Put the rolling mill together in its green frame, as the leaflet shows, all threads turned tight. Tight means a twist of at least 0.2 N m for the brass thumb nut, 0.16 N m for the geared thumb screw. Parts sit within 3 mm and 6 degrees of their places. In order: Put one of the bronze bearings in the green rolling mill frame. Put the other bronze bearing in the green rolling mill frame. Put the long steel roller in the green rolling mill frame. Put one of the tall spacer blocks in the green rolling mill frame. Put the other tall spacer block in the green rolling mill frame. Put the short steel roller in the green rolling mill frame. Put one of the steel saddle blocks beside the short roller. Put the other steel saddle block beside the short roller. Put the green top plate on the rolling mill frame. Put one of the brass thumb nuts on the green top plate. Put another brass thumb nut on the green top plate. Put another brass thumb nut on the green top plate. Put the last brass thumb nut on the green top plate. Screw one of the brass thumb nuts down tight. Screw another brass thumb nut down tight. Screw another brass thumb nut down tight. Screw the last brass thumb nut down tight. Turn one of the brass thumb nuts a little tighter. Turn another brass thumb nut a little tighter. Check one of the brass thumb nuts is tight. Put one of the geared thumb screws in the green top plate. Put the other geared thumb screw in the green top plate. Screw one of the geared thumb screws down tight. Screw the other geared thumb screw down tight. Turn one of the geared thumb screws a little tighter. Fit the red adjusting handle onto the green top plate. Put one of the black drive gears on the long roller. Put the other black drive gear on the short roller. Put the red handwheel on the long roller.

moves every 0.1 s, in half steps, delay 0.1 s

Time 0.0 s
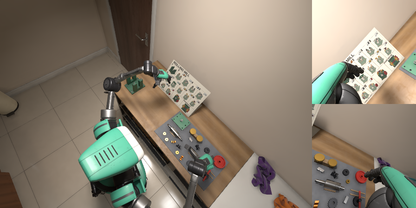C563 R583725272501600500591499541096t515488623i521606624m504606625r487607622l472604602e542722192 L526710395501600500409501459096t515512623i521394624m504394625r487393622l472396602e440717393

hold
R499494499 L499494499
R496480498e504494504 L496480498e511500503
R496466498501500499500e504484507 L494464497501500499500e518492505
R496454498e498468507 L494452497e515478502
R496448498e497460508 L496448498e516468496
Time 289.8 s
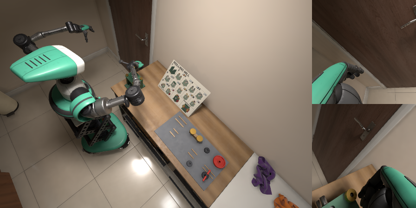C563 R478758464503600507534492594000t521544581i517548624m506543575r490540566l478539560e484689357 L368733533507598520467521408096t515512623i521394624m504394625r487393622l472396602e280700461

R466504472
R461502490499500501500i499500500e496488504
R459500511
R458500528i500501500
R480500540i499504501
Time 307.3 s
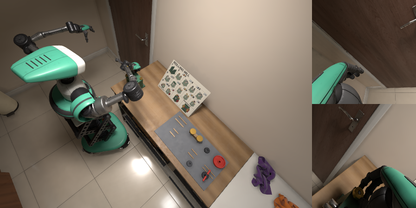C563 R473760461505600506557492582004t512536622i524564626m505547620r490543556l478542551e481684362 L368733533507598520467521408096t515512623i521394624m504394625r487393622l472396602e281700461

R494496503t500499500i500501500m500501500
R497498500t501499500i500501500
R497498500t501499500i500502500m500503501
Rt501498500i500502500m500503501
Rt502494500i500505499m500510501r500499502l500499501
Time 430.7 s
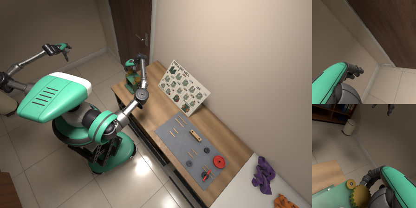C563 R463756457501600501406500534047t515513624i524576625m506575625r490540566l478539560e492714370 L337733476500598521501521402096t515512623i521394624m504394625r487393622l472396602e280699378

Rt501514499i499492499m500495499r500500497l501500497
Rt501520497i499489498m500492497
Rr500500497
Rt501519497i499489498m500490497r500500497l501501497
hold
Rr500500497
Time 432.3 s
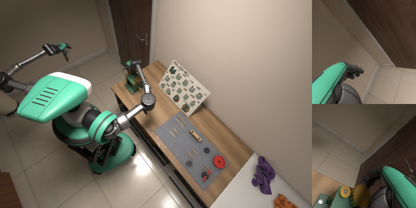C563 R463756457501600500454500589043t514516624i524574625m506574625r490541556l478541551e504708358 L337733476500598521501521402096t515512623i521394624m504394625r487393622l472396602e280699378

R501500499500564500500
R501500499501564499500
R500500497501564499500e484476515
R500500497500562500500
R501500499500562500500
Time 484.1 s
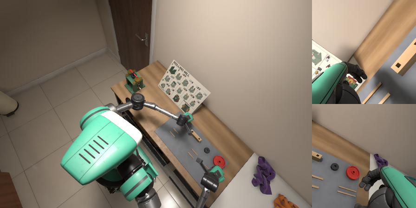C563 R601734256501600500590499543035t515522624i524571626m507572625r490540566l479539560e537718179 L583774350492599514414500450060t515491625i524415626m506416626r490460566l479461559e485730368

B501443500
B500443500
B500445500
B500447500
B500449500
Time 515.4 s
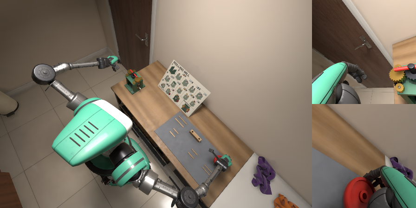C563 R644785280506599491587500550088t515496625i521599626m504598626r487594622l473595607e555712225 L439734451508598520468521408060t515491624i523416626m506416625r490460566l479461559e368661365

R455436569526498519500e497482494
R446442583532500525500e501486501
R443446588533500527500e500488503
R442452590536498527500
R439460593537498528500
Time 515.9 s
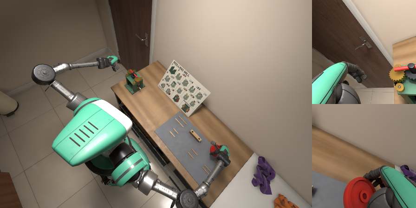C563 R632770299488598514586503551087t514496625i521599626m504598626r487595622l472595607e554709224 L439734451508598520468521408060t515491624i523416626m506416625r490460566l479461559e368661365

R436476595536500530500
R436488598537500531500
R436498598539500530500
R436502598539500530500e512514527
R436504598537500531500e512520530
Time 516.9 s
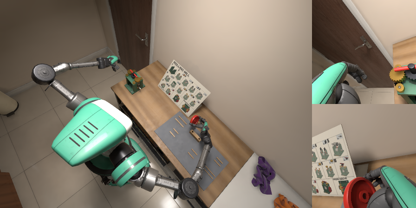C563 R596763353444550566580513559087t514496625i521599626m504598626r487595622l473595607e558720238 L439734451508598520468521408060t515491624i523416626m506416625r490460566l479461559e368661365

R436508595533500532500t502532500i499487502r501495501e480604554
R445506581527502526500e473594553
R458504564522502521500e471574546
R478502535514502512500
R491502511t503534500
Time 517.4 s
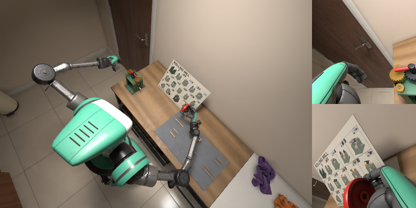C563 R581764376435515574576517563088t513495624i521599626m504597626r488594622l473595607e553743251 L439734451508598520468521408060t515491624i523416626m506416625r490460566l479461559e368661365

R500500500501500501500
R499498499
hold
hold
Rt504534500 B499503500
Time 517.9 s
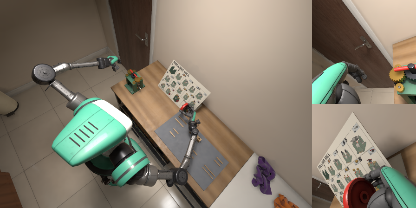C563 R580764378435512575576517563088t514495624i521599626m504597626r488594622l473595607e552745252 L439734451508598520468521408060t515491624i523416626m506416625r490460566l479461559e368661365

B497508500
B494513500
B492518500
B490524500
B488528500
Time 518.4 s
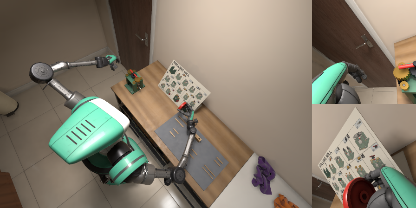C563 R575764380435512575576517563088t515495624i521599626m504597626r488593622l473595607e547745255 L434733453507598520468521408060t515491624i523416626m506416625r490460566l479461559e363661368

B485532499
B484536499
B483540500
B481543500
B480545499
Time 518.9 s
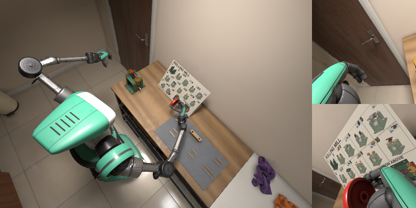C563 R557764388435512575576517563088t515495624i521599626m504597626r488593622l473595607e530745263 L417733461507598520468521408060t515491624i523416626m506416625r490460566l479461559e345661376

B480547499
B479548500
B479548500
B479547500
B480546499
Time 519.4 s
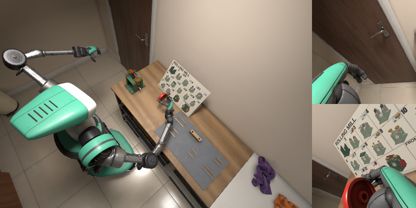C563 R533764400435512575576517563088t515495624i521599626m504597626r488593622l473595607e505745275 L392734474508598520468521408060t515491624i523416626m506416625r490460566l479461559e321661388

B481544499
B482542500
Rt501534500r500497500 B482539500
B484535499
B486531499
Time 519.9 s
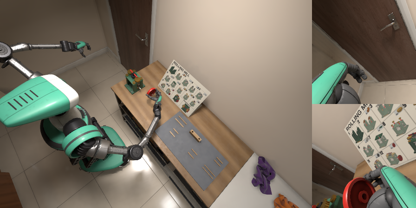C563 R510764411435512575576517563088t515495624i521599626m504597626r488593622l473595607e483745286 L370734485508598520468521408060t515491624i523416626m506416625r490460566l479461559e298661399

B488527500
B491522500
B493517500
B495512500
hold
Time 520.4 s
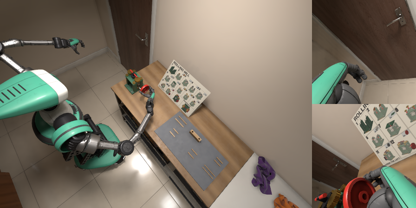C563 R497764417435512575576517563088t514495624i521599626m504597626r487594622l473595607e469745292 L356734491508598520468521408060t515491624i523416626m506416625r490460566l479461559e285661406

hold
hold
hold
hold
hold
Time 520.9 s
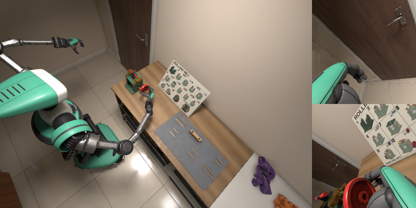C563 R496764418435512575576517563088t514495624i521599626m504597626r487594622l473595607e468745293 L356733491508598520468521408060t515491624i523416626m506416625r490460566l479461559e284661407

hold
hold
hold
R498524504
R494550511
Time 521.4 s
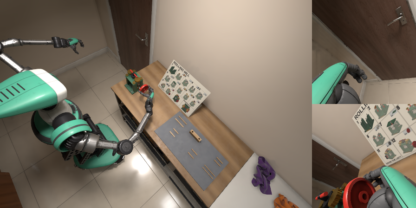C563 R496764418435512575576517563088t514495624i521599626m504597626r487594622l473595607e468745293 L356734492508598520468521408060t515491624i523416626m506416625r490460566l479461559e284661407

R487566518e473546533
R484566523t503534500i498488502
R479556525
R479538522
R487520512499500499500
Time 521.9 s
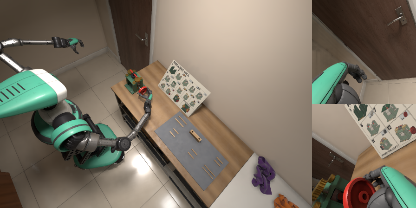C563 R493779423435512575576517563088t515495624i521599626m504597626r487594622l473595607e462755301 L356734492508598520468521408060t515491624i523416626m506416625r490460566l479461559e284661407

R496506504
hold
hold
R494496505504504502500
R493496510506508503500
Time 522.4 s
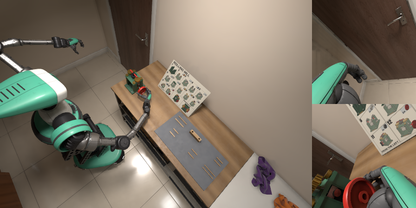C563 R491782425435512575576517563088t515495624i520599626m503597626r487594622l473595607e461756303 L356734492508598520468521408060t515491624i523416626m506416625r490460566l479461559e284661407

R491498508504506504500
R494498505
R494498505
R496498507
R496498507
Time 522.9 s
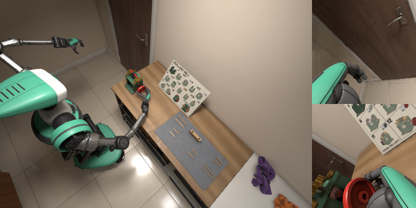C563 R489782427437509578578517561088t515495624i520599626m503597626r487594622l473595607e459758303 L356734492508598520468521408060t515491624i523416626m506416625r490460566l479461559e284661407

R494498505
hold
hold
Rt501534500i499488502r500498500
hold
R500498500
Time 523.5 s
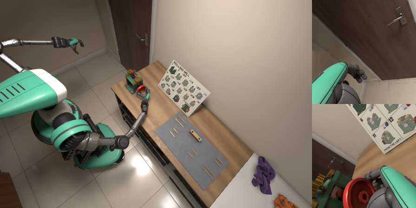C563 R489782428438509578578517561088t515495624i520599626m503597626r487594622l473595607e459758304 L356734492508598520468521408060t515491624i523416626m506416625r490460566l479461559e284661407

R496498504
R493498510499500499500
R490498512
R488498514
R488500511
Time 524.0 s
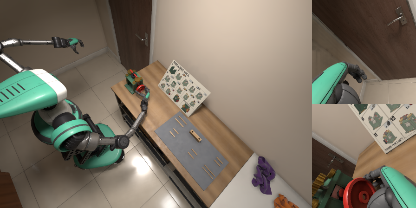C563 R487781429438510578578517561088t514495624i521599626m503597626r487594622l473595607e459758304 L356734492508598520468521408060t515491624i523416626m506416625r490460566l479461559e284661407

R490500510
R494500505
R497498503
hold
hold
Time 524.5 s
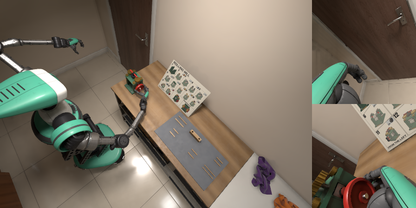C563 R486782432438510578578517561088t514495624i521599626m503597626r487594622l473595607e459758306 L356734492508598520468521408060t515491624i523416626m506416625r490460566l479461559e284661407

hold
Rt503534500
hold
hold
hold
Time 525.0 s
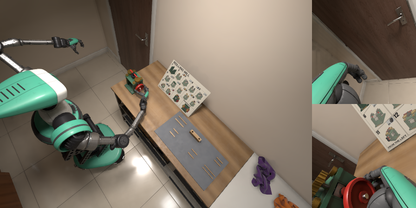C563 R486782432438510578578517561088t514495624i520599626m503597626r487594622l473595607e459758306 L356734492508598520468521408060t515491624i523416626m506416625r490460566l479461559e284661407

hold
hold
hold
hold
hold
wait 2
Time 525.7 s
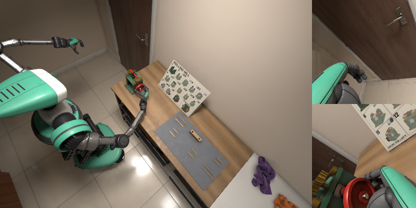C563 R485782432438510578578517561088t514495624i520599626m503597626r487594622l473595607e459758306 L356734492508598520468521408060t515491624i523416626m506416625r490460566l479461559e284661407

hold
Rt504534500
hold
hold
hold
hold
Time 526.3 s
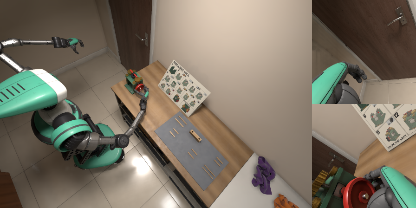C563 R485782432438510578578517561088t515495624i520599626m503597626r487594622l473595607e459758306 L356734492508598520468521408060t515491624i523416626m506416625r490460566l479461559e284661407

hold
R499500501t501519502i499494502m501494500r500499500l500501500
Rt500502500i500499500m500499500r500499500l500501500
Rt500499500i500501500m500501500r500501500
Rt500499500i500502499m500502500r500502500l500501500
Rt500499501i500503499m500502500r500503500l500502499
Rt500499500i500504499m500503500r500503500l500503498
Rt501492497i500512494m500509498r500511499l500509495
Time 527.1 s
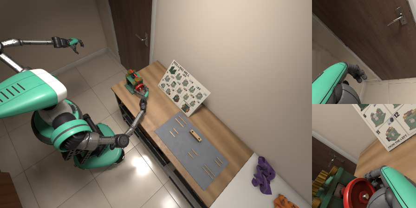C563 R485782432438510578578517561093t514492624i521600626m503599626r487596622l472596607e459758306 L356734492508598520468521408060t515491624i523416626m506416625r490460566l479461559e284661407

Rt501487493i500518490m501514495r501517496l500514492
Rt501489495i500514493l499512492
Rt501495497i501508495r500508497
Rt499500500i501499500
Ri500496502r500501499l499503497
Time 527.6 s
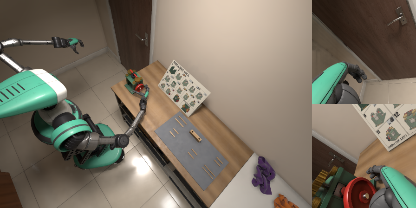C563 R485782432438510578578517561096t516479618i521617618m504614621r488613618l472609599e459758306 L356734492508598520468521408060t515491624i523416626m506416625r490460566l479461559e284661407

Rt498500500
Rt501500500
Rt501500500
hold
hold
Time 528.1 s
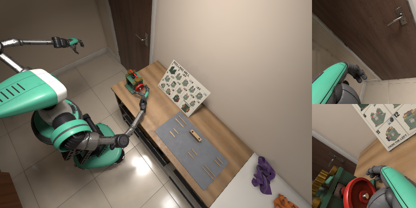C563 R485782432438510578578517561096t515480619i521613620m504614621r487614617l472609599e459758306 L356734492508598520468521408060t515491624i523416626m506416625r490460566l479461559e284661407

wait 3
R504498493
R516498479
R527490461
R530474447e519482453
R529454437e524472437
R524438434e524464429
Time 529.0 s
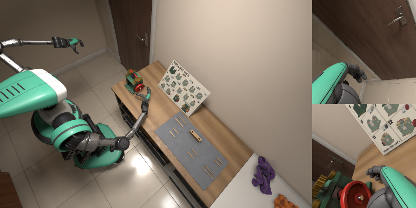C563 R490779425438510578578517560096t515480619i521613620m504614621r487614617l472609599e461756300 L356734492508598520468521408060t515491624i523416626m506416625r490460566l479461559e284661407

R516434438e521462431
R512442448e515466443
R508460462e508478462
R505480482e503490483
hold
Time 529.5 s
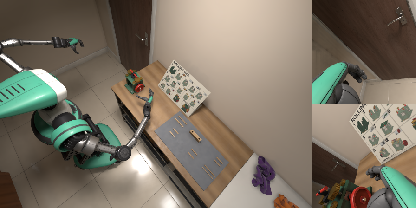C563 R494765410438510578578517560096t515480619i521613620m504614621r487614617l472609599e466747284 L355734491508598520468521408060t515491624i523416626m506416625r490460566l479461559e284661407

hold
hold
hold
hold
hold
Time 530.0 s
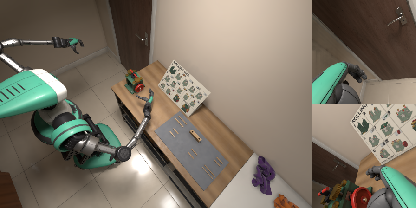C563 R495764409438510578578517561096t515480619i521613620m504614621r487614617l472609599e466747283 L356734492508598520468521408060t515491624i523416626m506416625r490460566l479461559e284661407

hold
hold
hold
hold
hold
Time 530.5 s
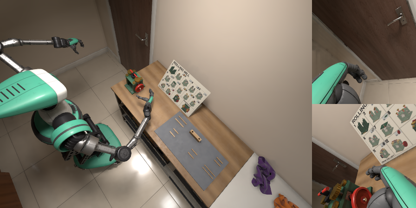C563 R495764409438510578578517561096t515480619i521613620m504614621r487614617l472609599e466747283 L356734492508598520468521408060t515491624i523416626m506416625r490460566l479461559e284661406

done
